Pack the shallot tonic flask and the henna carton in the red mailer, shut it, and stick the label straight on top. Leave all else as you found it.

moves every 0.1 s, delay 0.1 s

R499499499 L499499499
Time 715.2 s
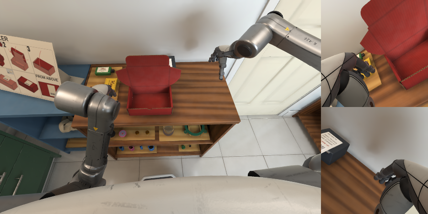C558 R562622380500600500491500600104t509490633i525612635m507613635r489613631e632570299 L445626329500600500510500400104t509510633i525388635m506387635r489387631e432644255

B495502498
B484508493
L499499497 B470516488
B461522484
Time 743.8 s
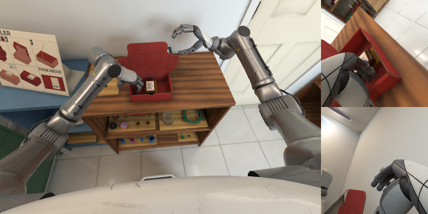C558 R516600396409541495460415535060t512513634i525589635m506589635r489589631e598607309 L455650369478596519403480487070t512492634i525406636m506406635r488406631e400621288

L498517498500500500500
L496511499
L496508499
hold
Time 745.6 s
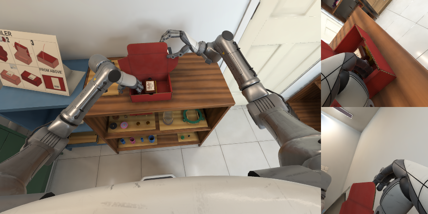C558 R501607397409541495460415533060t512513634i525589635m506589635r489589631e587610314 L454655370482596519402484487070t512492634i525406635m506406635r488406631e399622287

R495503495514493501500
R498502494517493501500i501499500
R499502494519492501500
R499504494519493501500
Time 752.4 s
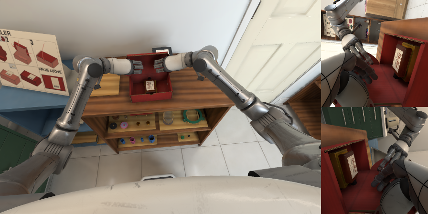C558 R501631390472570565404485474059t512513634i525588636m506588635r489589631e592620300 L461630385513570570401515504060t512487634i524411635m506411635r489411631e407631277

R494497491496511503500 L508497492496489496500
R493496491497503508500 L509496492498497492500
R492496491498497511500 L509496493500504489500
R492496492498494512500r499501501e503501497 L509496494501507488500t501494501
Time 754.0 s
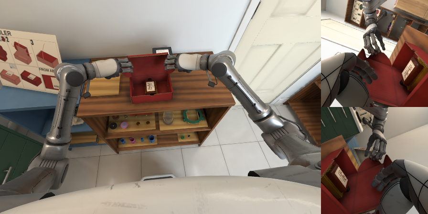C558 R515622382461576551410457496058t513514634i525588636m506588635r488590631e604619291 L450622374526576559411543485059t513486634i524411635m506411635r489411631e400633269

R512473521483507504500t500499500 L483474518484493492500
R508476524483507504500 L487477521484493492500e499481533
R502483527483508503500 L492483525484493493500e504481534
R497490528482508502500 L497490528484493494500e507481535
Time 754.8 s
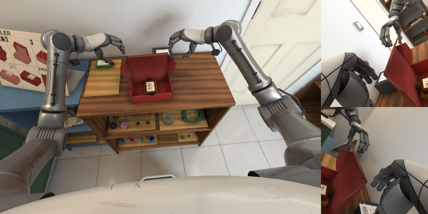C558 R516612398461591516417458537059t512513634i525588636m506588635r488590631e595606311 L445612390535591524427542446059t513487634i524411635m506411635r488411631e403619292

R482506493486504500500 L519506497486496496500
R487504494490503501500 L514505497490497498500
R493502496495502500500 L507502498495498499500
R498501498498501500500
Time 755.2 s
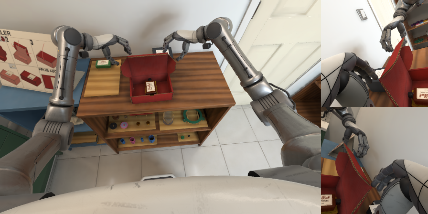C558 R509615396460592501420465549059t512513634i525588636m506588635r488590631e592606314 L452615390538592509432535435059t513487634i524411635m506411635r488411631e406619294

L500499498
R500499499
hold
hold
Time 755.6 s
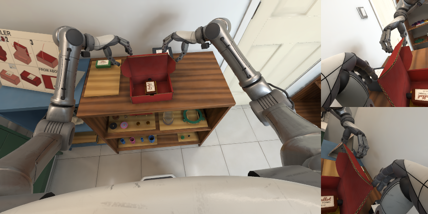C558 R509615396461592500420466549059t512513634i525588636m506588635r488590631e591606314 L452615389538592509433535435059t513487634i524411635m506411635r488411631e406619294

R497499496499502500500 L504499496499497500500
R493499493498505500500 L508499493497493499500
R488499490495506500500 L513499490495491498500
R485499489493505501500 L515499489493491497500
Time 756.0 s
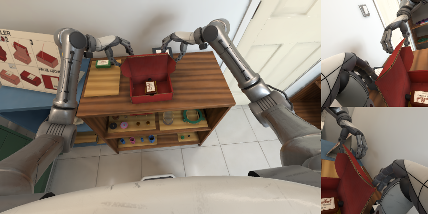C558 R506615394461592499423467555059t512513634i525588636m506588635r488590631e591608313 L455615387539592509439533428060t512487634i524411635m506411635r488411631e408621292

R485500489491501503500 L516501491492496495500
R487502489491497505500 L514503492492502493500
R493504487495494507500 L511504489498505492500
R498507483501493509500t500502500 L507507484504507492500
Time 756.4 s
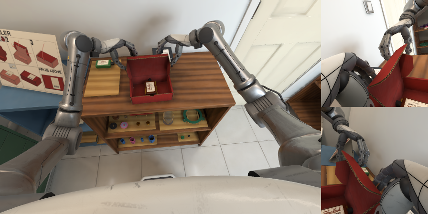C558 R501616389455589488423469556061t512511634i525588636m506588635r488590631e588609313 L461616383547588501442531425061t512488634i524411635m506411635r488411631e412624290

R501509479505492509500 L504509480508508493500e503515481
R502511479507491507500t500503500 L503511479509509495500i501501500e502513482
R502513481507490505500 L503513481508510497500t500498500
R501515483506490503500 L503515483506510499500
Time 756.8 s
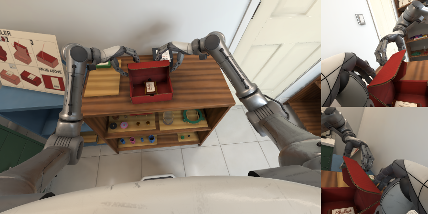C558 R502620382448585490421456543060t512512634i525589636m506588635r488590631e591615306 L463620376553585505436544437061t512488634i525411635m506411635r488411631e412629283

R501516485505490500500 L503516485505510501500t500497501
R501517486505490498500t501503500 L502517486504510503500
R502517488504491496500i500499499 L501517488503510505500
R502517489503492494500 L500517489501508506500t501497500
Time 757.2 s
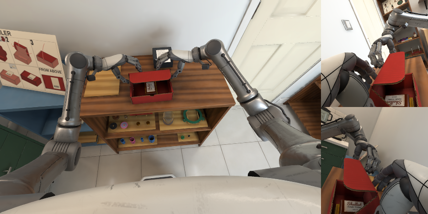C558 R503627376451586489415455529060t512512634i525590635m506588635r488590631e592617304 L464627371550586503426545450060t512487635i525411635m506411635r488411631e410630280

R502514492502494494500 L499515492500506506500t500497499i500503500m500501500r500503500
R502510494501496495500 L498511494500504505500t500495499i499505500m500502500r500505500
R501505497t500501500 L499505496500503503500t500502500i499501500m500500501r500499500
R501502498500499499500t500499500i500498500 Lm500499500
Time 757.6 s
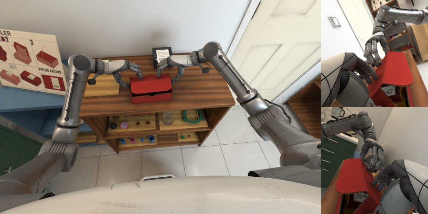C558 R504632374457590488411461522058t513515634i525590635m506588635r488590631e592616304 L463632368545589500420540455056t513483634i525411635m506412635r489414631e408630280

L500500499m500499500
Rt500498500i501497501
Rt500499500 L500498499i501501500
L499494499500499500500
L498490499499497501500
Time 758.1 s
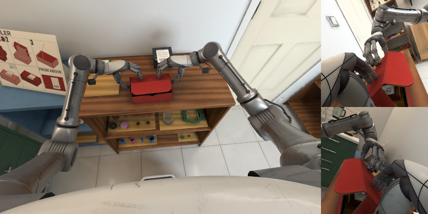C558 R504632374457589487411460522059t512513634i525590636m506588635r488590631e592616304 L463632368544590499420539455059t512487634i525411635m506411635r488411631e408630280

Ri500497500 L496485495497491501500
L496483491495485501500e505507491
Ri500496500 L498483487493480502500e509510488
L501485487491478503500e512510489
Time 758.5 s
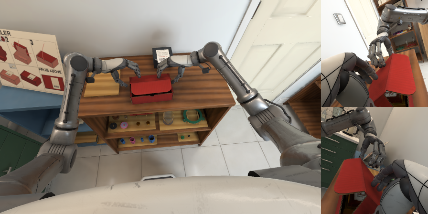C558 R504632374457589487411460522059t512513634i525589636m506588635r488590631e593616304 L462626366543590501427536441059t512487634i525412635m506411635r488411631e409632276

L505488488491477503500
Ri500497499 L509490489491476502500
L513493491491476502500e520507497
Ri499497499 L516496493491476503500e511502501
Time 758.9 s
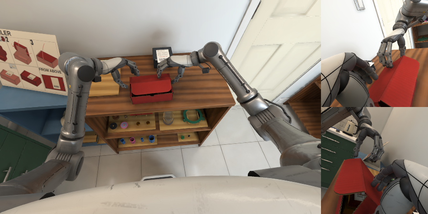C558 R504632374457589487411460522059t512513634i525589635m506588635r488590631e592616304 L464622362539592503451524416059t512487634i525412635m506411635r488411631e416636273

L518499496491476503500e502497506
L519501497491476503500e499495510
L520503498491477503500e506495513
Ri500497501 L520505499492478503500e510495515
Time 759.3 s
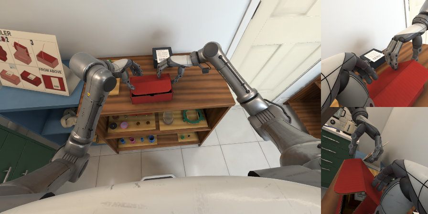C558 R504632374457589487411460522059t512513634i524588635m506588635r488590631e592616305 L471622360534594504482510402059t512487634i525412635m506411635r488411631e418635276

Ri500498501 L517507501493483502500e505494515
R499499500 L511509502495488501500e498493512
R499495502501499499500 L504509502497494501500e496495507
R499491506501498497500 L500507502e497498502
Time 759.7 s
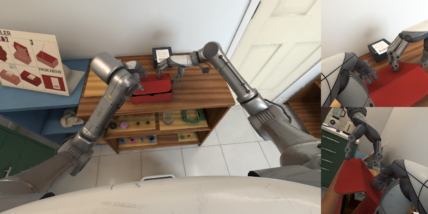C558 R504632374457589487411460522058t512513634i525587636m506588635r488590631e592615305 L477625361531595503505501400059t512487634i525412635m506411635r488411631e418632280

R496491518500496493500 L499503501
R490495529500494488500i500501500
R479501535500492485500i500502500 Lm500501500
R470508534500492484500 L499501499499500499500
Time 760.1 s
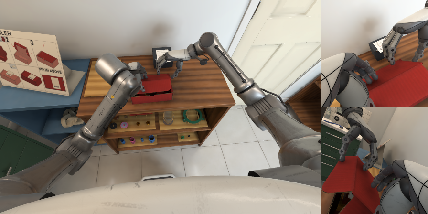C558 R502630383469594485405471516058t512513634i524587636m506588635r488590631e583605319 L477627362531595503505501400060t512487634i525412635m506411635r488411631e418632280

R461513528501492485500
R458518522502493486500
R458521517502494487500 L500500498
R463523512501495489500 Lm500501500
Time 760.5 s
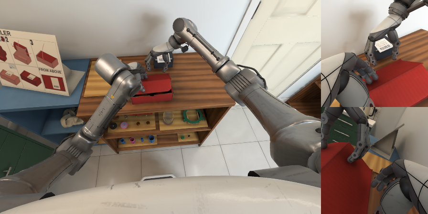C558 R487637394490598482401491505059t512513634i524588636m506588635r488590631e559593332 L477627362532595502505500400060t512487634i525412635m507411635r488411631e418632280

R476522504501496493500
R489520497502498497500 Lm500502500
R498514494502500499500 L501502499502500501500
R501506493 L501504500505499501500
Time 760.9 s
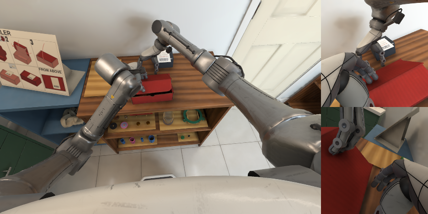C558 R479646396500598482400500500059t512513634i524588636m506588635r488590631e548590333 L477627361532595502505501400060t512487634i525412635m507411635r489411631e418633279

L499507502508497500500
L498509505509497500500
L498510507507498500500
L498509509m499500500
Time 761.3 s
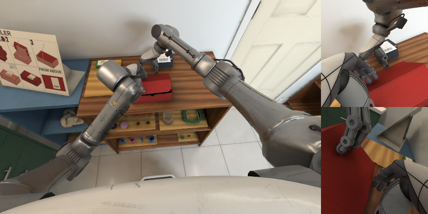C558 R479647395500598483400500500059t512513634i524588636m506588635r488590631e549592333 L476629364530594513508511401060t512488634i525412635m507412635r489411631e417635275

L498508510500500500500t500497499
L499506510497501500500
L499506509497502500500
L499507507t501494500m500501501
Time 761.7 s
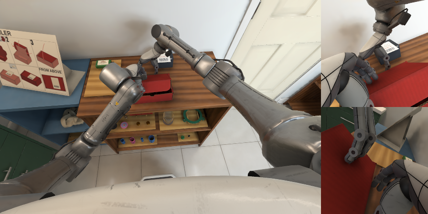C558 R479647395500598483400500500059t512513634i524588636m506588635r488590631e549592333 L476632368531594512508510401063t512491633i525412635m506411635r489411631e417634277

R500499498 L500508502503501501500
L500509497507501501500t501492500
L501510494509501501500
L501510493509500501500t501492500m500503500
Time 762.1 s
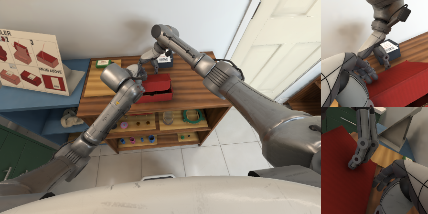C558 R479647395500598483400500500059t512513634i524588636m506588635r488590631e549592333 L476635368530594517506516401063t512490633i525412635m506410636r489410631e416636272

Ri501501500 L502509492507500502500t501492501
L502507491504501501500
L503505489501502501500t501493500m500506499r500502500
L503503488499503501500m500508499
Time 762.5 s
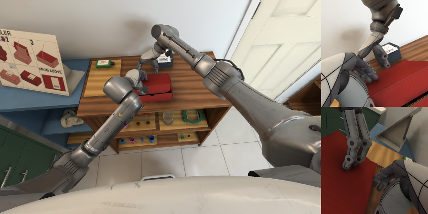C558 R479647395500598482400500500059t512513634i525589636m506588635r488590631e549592332 L476637366528593526505525403062t512487634i525412635m507406636r489408631e415638266

L503504489496504502500m499510499r500504500
L503505492494505502500m499511499r500505500
L504506495493505502500m500512498r500505500
L503507496493504502500m500513498r500505500
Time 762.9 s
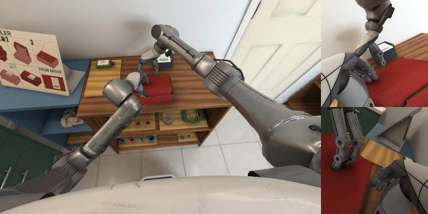C558 R479647395500598483400500500059t512513634i525589636m506588635r488590631e549592333 L477638362526594521499522402061t512487634i525412635m506406636r488409631e414638267

L503508497493504503500m500513498
L503507498494504503500t501495499
L503506499495503502500r501502500e496494511
L502506499496502501500m500506500
